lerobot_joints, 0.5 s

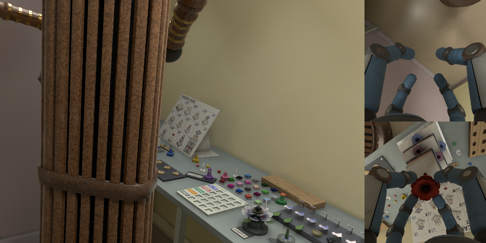R joints -26 42 -6 63 4 -105 61, 728 129 370, 0 0 -100, 88 -48 0, 50, tips 0 -34 179, 35 0 178, 0 35 179, -34 0 179. L joints 98 74 -124 133 54 -78 89, 372 414 345, 0 0 -100, -71 -71 0, 60, tips 0 40 179, 40 0 179, 0 -40 179, -39 0 179. Torso joints 730. Base. Camera -1219 -431 709, 95 15 -25, 18 -98 10
{"right_j1.pos": -26.3, "right_j2.pos": 42.5, "right_j3.pos": -6.3, "right_j4.pos": 63.2, "right_j5.pos": 4.5, "right_j6.pos": -105.4, "right_j7.pos": 61.0, "right_grip.pos": 25, "right_thumb_x.pos": 0.0, "right_thumb_y.pos": -34.5, "right_thumb_z.pos": 179.0, "right_index_x.pos": 35.4, "right_index_y.pos": -0.4, "right_index_z.pos": 178.0, "right_middle_x.pos": -0.1, "right_middle_y.pos": 34.7, "right_middle_z.pos": 178.9, "right_ring_x.pos": -34.4, "right_ring_y.pos": -0.2, "right_ring_z.pos": 178.9, "left_j1.pos": 97.8, "left_j2.pos": 73.6, "left_j3.pos": -124.4, "left_j4.pos": 132.8, "left_j5.pos": 53.9, "left_j6.pos": -78.0, "left_j7.pos": 88.9, "left_grip.pos": 31, "left_thumb_x.pos": 0.0, "left_thumb_y.pos": 40.2, "left_thumb_z.pos": 179.0, "left_index_x.pos": 39.7, "left_index_y.pos": 0.0, "left_index_z.pos": 178.8, "left_middle_x.pos": 0.0, "left_middle_y.pos": -39.7, "left_middle_z.pos": 178.5, "left_ring_x.pos": -39.3, "left_ring_y.pos": 0.0, "left_ring_z.pos": 179.0, "t1.pos": 730.1, "forward.pos": 0.0, "left.pos": 0.0, "turn_left.pos": 0.0}

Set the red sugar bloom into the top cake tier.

{"right_j1.pos": -26.5, "right_j2.pos": 41.7, "right_j3.pos": -6.3, "right_j4.pos": 60.1, "right_j5.pos": 4.3, "right_j6.pos": -101.4, "right_j7.pos": 60.9, "right_grip.pos": 18, "right_thumb_x.pos": 0.0, "right_thumb_y.pos": -29.8, "right_thumb_z.pos": 177.4, "right_index_x.pos": 30.4, "right_index_y.pos": -1.4, "right_index_z.pos": 177.0, "right_middle_x.pos": -0.5, "right_middle_y.pos": 28.6, "right_middle_z.pos": 176.9, "right_ring_x.pos": -28.5, "right_ring_y.pos": -0.8, "right_ring_z.pos": 177.0, "left_j1.pos": 97.8, "left_j2.pos": 73.6, "left_j3.pos": -124.4, "left_j4.pos": 132.8, "left_j5.pos": 53.9, "left_j6.pos": -78.0, "left_j7.pos": 88.9, "left_grip.pos": 31, "left_thumb_x.pos": 0.0, "left_thumb_y.pos": 40.1, "left_thumb_z.pos": 179.0, "left_index_x.pos": 39.4, "left_index_y.pos": 0.0, "left_index_z.pos": 178.9, "left_middle_x.pos": 0.0, "left_middle_y.pos": -40.2, "left_middle_z.pos": 178.8, "left_ring_x.pos": -40.2, "left_ring_y.pos": 0.0, "left_ring_z.pos": 178.9, "t1.pos": 730.1, "forward.pos": 0.0, "left.pos": -0.1, "turn_left.pos": 0.0}
